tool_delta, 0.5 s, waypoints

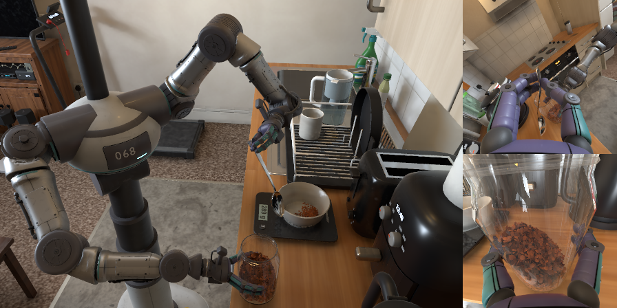R 51 617 428, 99 16 2, 3 -5 -100, 80, tips 0 -47 96, 8 45 97, -8 44 97. L 50 395 572, -47 8 -88, -69 58 43, 0, tips 0 5 95, 8 -5 96, -8 -3 97. Camera 698, 0 59 81, 100 0 0

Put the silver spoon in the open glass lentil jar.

R477498504499499505485t500541500i500466500m500466499 L511498566487509500500t500485492i500516490m500512494
